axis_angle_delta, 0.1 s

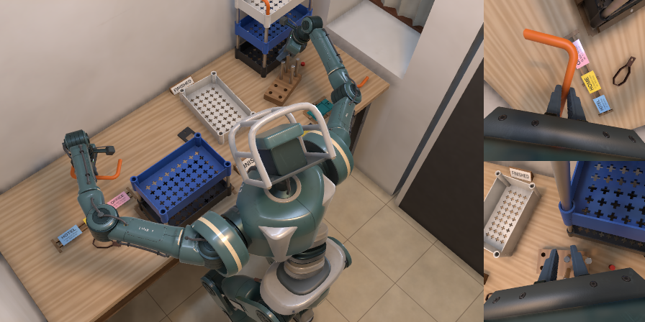R 554 -542 884, 42 25 -87, 52 -85 0, 24. L 591 310 852, -1 -1 -100, -73 68 0, 13. Base. Camera -396 547 2317, 40 -37 -84, -67 -74 1

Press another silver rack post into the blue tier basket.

right position: 0.1 -0.1 -0.5; rotation: -0.52 0.24 -0.82 0.3
left position: 0.0 0.0 0.0; gripper: 0.0
base: 0.0 0.0 0.0
